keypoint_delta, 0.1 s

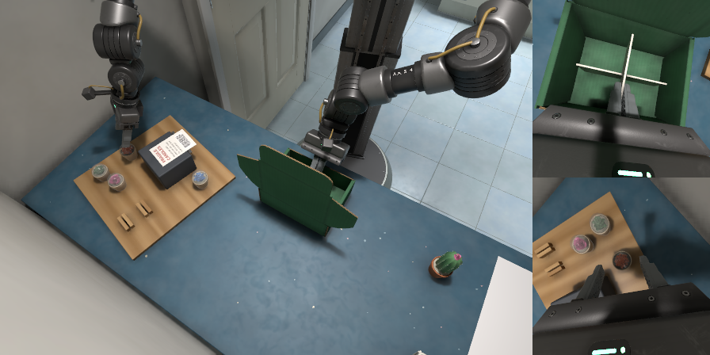R -447 745 588, -39 90 -21, -46 1 89, 63. L 93 796 460, -31 82 -48, -84 0 54, 3. Base. Camera 857, -4 86 50, 100 4 0

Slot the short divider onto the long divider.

R500500500 L499507499497501504505501499 B500500500
